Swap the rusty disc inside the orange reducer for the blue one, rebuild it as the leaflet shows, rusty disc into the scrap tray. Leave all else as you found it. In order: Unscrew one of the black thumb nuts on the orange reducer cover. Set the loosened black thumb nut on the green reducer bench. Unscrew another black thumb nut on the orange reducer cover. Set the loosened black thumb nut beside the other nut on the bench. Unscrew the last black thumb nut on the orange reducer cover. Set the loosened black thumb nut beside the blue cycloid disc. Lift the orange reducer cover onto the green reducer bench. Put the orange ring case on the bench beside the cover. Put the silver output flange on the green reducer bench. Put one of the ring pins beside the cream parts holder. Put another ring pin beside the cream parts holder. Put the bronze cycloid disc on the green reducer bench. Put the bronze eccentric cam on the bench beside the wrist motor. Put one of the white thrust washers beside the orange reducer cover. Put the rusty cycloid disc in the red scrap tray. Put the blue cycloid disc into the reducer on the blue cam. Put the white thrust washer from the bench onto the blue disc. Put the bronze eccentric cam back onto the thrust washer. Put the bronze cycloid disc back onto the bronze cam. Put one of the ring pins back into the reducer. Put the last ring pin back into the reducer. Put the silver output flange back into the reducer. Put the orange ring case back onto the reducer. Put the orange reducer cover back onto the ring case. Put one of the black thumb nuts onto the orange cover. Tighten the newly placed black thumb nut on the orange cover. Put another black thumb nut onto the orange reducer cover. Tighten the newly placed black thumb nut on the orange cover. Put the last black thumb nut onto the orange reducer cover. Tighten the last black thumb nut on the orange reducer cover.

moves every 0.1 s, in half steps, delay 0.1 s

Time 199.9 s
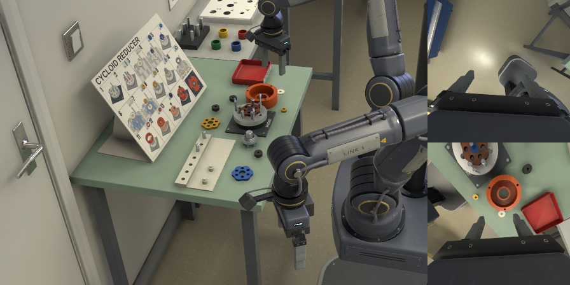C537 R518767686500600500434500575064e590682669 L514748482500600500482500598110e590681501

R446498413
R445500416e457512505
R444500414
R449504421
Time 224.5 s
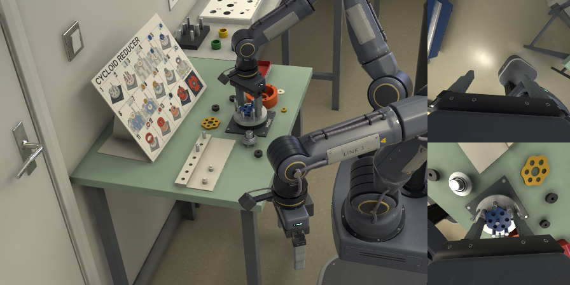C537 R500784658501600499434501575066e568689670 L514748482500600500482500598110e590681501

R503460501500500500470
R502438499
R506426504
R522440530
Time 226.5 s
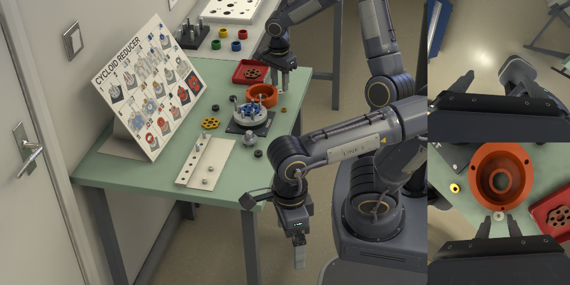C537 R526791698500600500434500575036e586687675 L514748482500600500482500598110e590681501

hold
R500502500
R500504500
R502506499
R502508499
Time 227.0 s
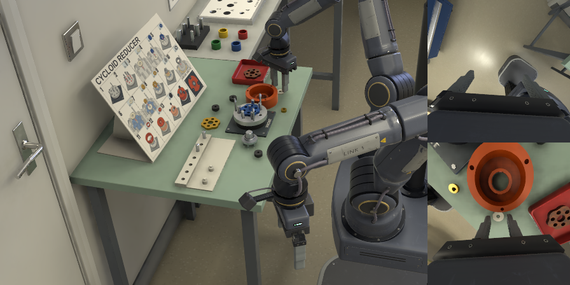C537 R526792698500600500434500575036e586687676 L514748482500600500482500598110e590681501

R502508499
R502506499
R502506499
R502506499
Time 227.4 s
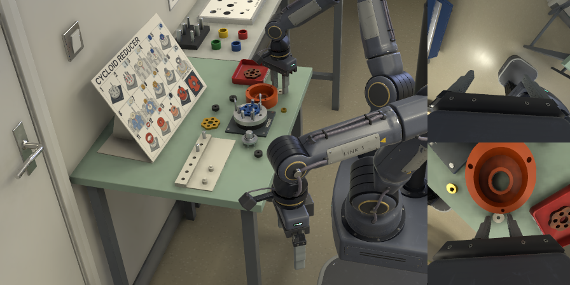C537 R526794698500600500434500575036e585687676 L514748482500600500482500598110e590681501

R500506500
hold
R502502499
R502502499
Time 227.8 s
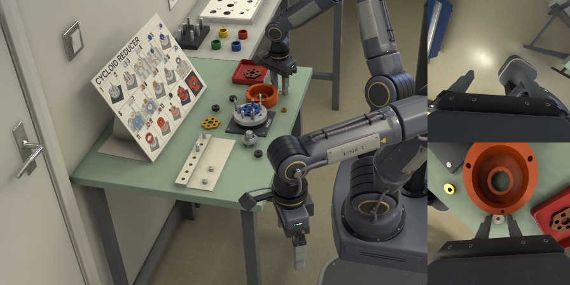C537 R526795698500600500434500575036e584688677 L514748482500600500482500598110e590681501

R502502499
R502498499
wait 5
R500500500500500500464
hold
hold
hold
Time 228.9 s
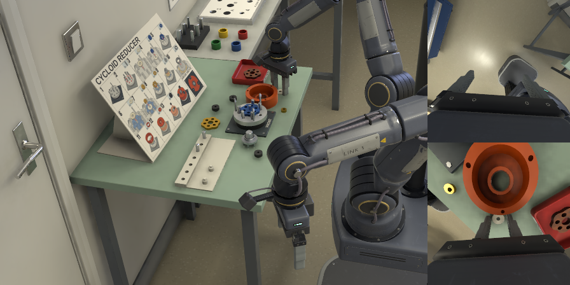C537 R526795698500600500434500575026e584688677 L514748482500600500482500598110e590681501

hold
hold
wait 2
R502480499
R502458499
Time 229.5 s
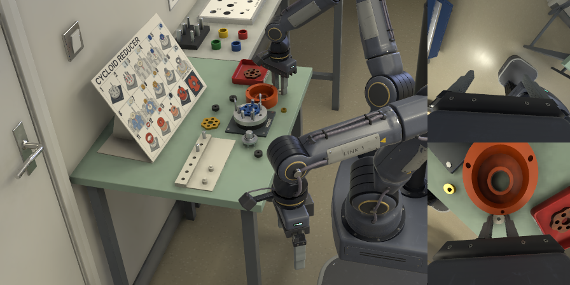C537 R526793698500600500434500575026e585687676 L514748482500600500482500598110e590681501

R502436499
R501424497
R497416493
R490420485
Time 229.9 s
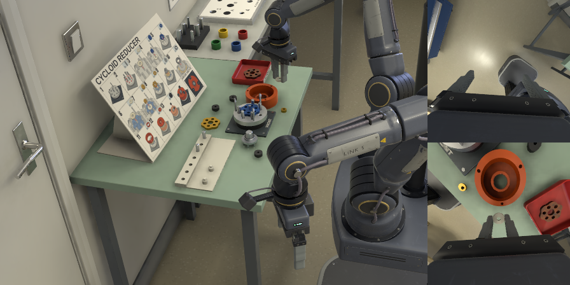C537 R526778697500600500434500575026e591683671 L514748482500600500482500598110e590681501

R476436464
R463456441
R452474424
R447490417
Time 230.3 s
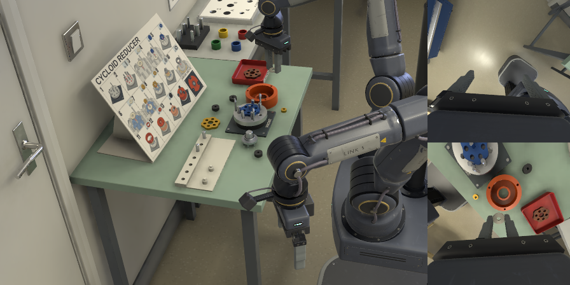C537 R519767686500600500434500575026e590682668 L514748482500600500482500598110e590681501

R444498414
R444500414500500500500
R447500415
R448504419
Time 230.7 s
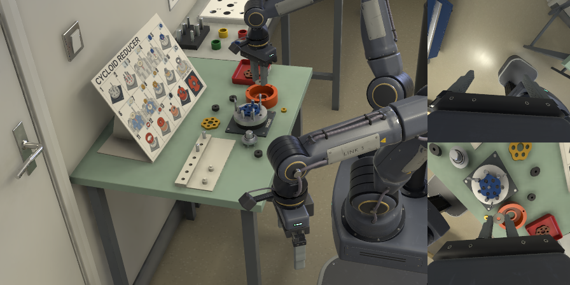C537 R505767665500600500434500575025e580683668 L514748482500600500482500598110e590681501

R462524438
R476546460
R489548483
R499536496
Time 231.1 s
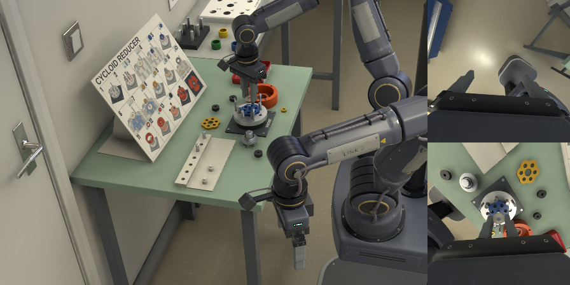C537 R500775658500600500434500575025e571686668 L514748482500600500482500598110e590681501

R503518501
hold
hold
R502498499
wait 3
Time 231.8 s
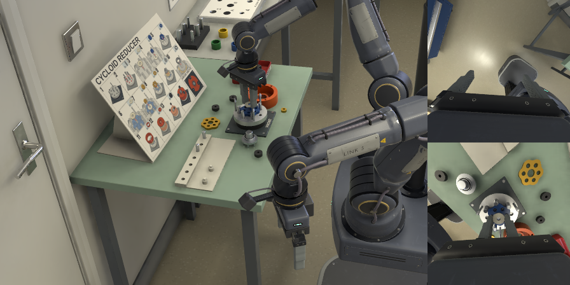C537 R500778658500600500434500575025e570686668 L514748482500600500482500598110e590681501

R502500499
hold
R502502499
R503502501
R503504501
hold
R502502499
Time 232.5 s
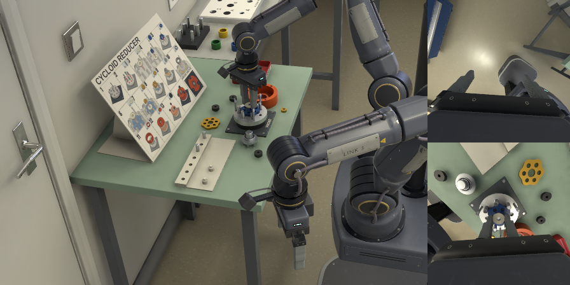C537 R500778658500600500434500575025e570687668 L514748482500600500482500598110e590681501

R502504499
R502506499
R503508501
R503508501
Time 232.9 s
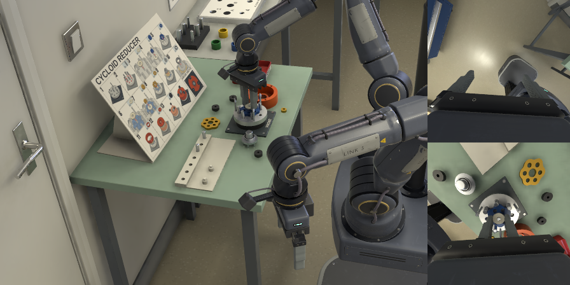C537 R500780658500600500434500575025e570687668 L514748482500600500482500598110e590681501

R502508499
R502508499
R502508499
hold
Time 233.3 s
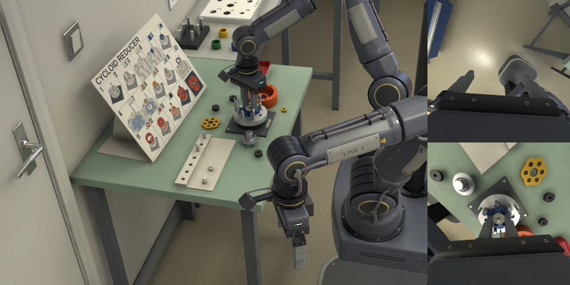C537 R500782658500600500434500575025e569687668 L514748482500600500482500598110e590681501

hold
R503500501500500500510
hold
hold
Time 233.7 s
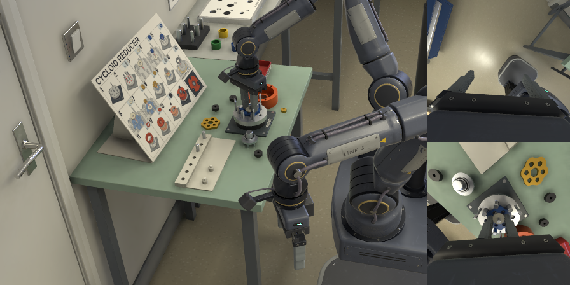C537 R500782658500600500434500575025e569687668 L514748482500600500482500598110e590681501

R502500499
hold
hold
R502498499
R502482499
